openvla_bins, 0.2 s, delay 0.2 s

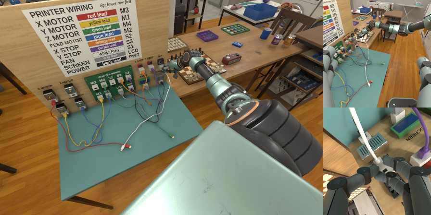R 33 -235 913, -50 7 87, -86 -21 -47, 0, tips 0 -5 142, 12 15 148, -12 1 141. L -351 31 220, 70 -33 63, 68 57 -46, 126, tips 0 75 145, 12 -74 147, -12 -74 147. Base. Camera 746, 0 -62 -78

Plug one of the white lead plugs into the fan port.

127 126 128 129 127 128 0 128 128 128 128 128 128 128 128 128 128 128 128 128 128 128 255 128 128 128 128 128 128 128 128 128 128 128 128
